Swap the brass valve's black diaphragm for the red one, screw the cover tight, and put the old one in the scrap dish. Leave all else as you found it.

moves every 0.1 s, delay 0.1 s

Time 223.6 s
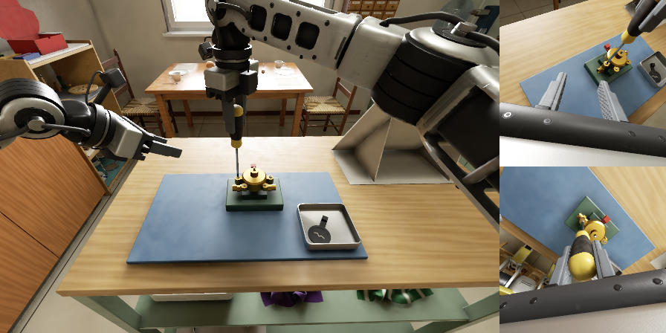C541 R491561351500600500570500571029e549521310 L456568341549567556576500435048e379535259 E494540

R500503500500559500500
R499503500499560500500
R499503500499560500500
R499503500500559499500
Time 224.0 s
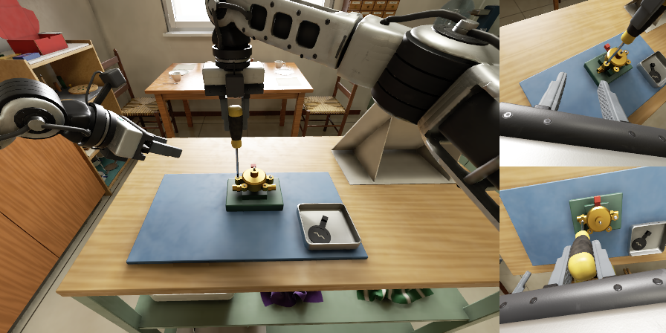C541 R491561351500600500600500491029e548520310 L456568341549567556576500435048e379535259 E494540

R499503500500559500500
R500503500500560500500
R500503500500560500500
R500503500499559500500
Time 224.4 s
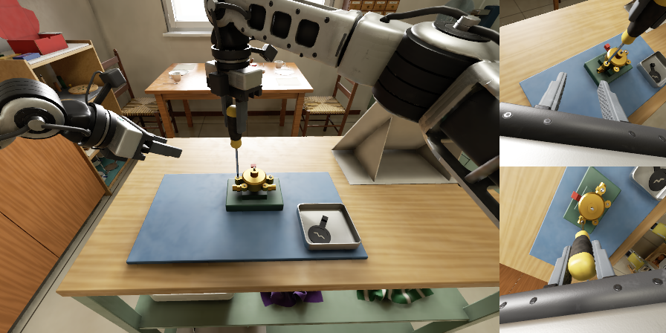C541 R491561351500600500557500418029e549519309 L456568341549567556576500435048e379535259 E494540

R500503501499555500500
R500503500500535500500
R500503500500513500500
hold
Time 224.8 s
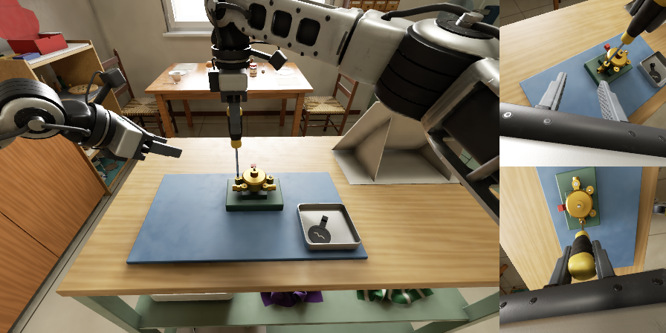C541 R491561351500600500508500400029e549519309 L456568341549567556576500435048e379535259 E494540

hold
R499499500
R499496500500497500500
R500496500500476500500
